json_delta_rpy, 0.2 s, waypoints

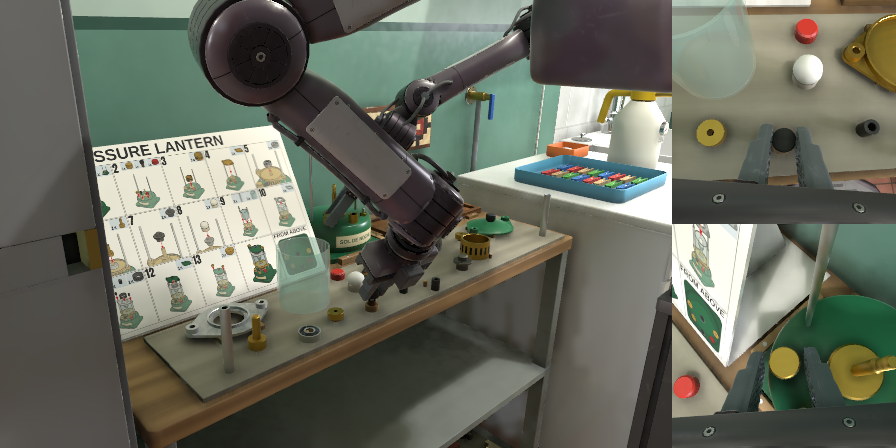R 544 77 86, 37 45 -81, 78 -63 0, 34. L 314 183 44, 58 -8 -81, -14 -99 0, 20. Base. Camera -243 740 433, 72 -61 -33, -65 -76 0

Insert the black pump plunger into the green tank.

{"right": {"position": {"x": 1.8, "y": 0.0, "z": 1.4}, "rotation": {"roll": 0.5, "pitch": 0.2, "yaw": 15.5}, "grip": 0.19}, "left": {"position": {"x": 0.4, "y": 0.0, "z": -0.7}, "rotation": {"roll": -0.1, "pitch": 0.0, "yaw": 0.0}, "grip": 0.13}, "base": {"forward": -0.1, "left": 0.0, "turn_left": 0.0}}
